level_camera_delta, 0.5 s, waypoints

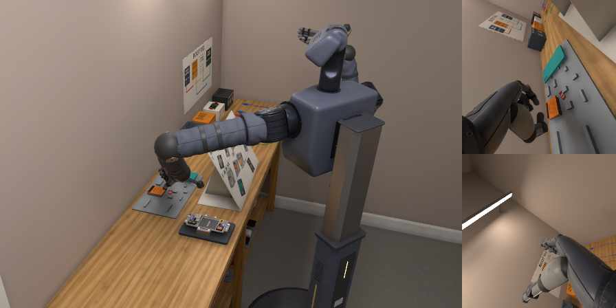R 330 503 1954, -99 -11 10, 11 -5 99, 96, tips 15 -12 123, 21 106 124, 4 106 125, -13 107 122, -28 104 102. L -244 1055 1561, -54 82 18, -5 18 -98, 8, tips 18 -31 107, 18 -63 108, 7 -44 74, -10 -40 66, -22 -39 59. Base. Camera 1135, 2 50 87, 100 -4 0

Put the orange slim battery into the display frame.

R500500500500500500500 L463527539481527507501t500500500i500500500m500500500r500500500l500500500 B500500500
